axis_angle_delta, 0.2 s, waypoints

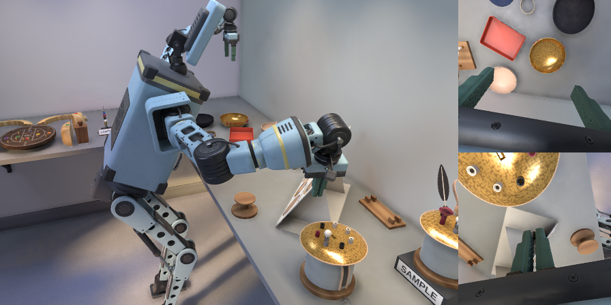R 396 -632 238, 2 20 -98, -99 17 1, 5. L 455 437 421, 0 0 -100, 0 100 0, 110. Base. Camera -91 -1370 774, 26 86 -44, 96 -29 1

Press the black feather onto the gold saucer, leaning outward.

right position: -0.4 -4.4 -2.2; rotation: -0.26 -0.09 0.96 2.6; gripper: 0.0
left position: 0.0 0.0 0.0
